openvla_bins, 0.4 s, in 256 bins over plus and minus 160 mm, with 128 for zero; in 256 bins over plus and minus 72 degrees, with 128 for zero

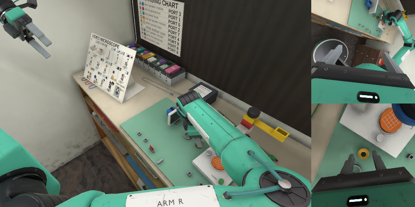R 186 150 705, 33 73 59, -21 67 -71, 48. L -378 -189 578, 64 69 34, 55 -9 -83, 110. Camera 651, -3 -73 -68

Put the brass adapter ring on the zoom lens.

129 128 128 128 128 128 112 128 128 128 128 128 128 255
